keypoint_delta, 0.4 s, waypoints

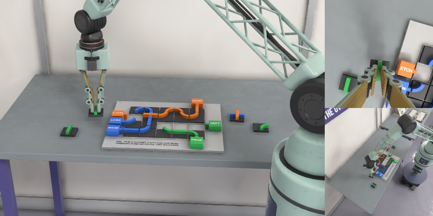R -256 852 1702, -1 100 1, 100 1 7, 11. Base. Camera 926, 0 45 89, 100 0 0

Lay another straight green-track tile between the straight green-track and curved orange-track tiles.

R601487482515501490489500505 B500500500
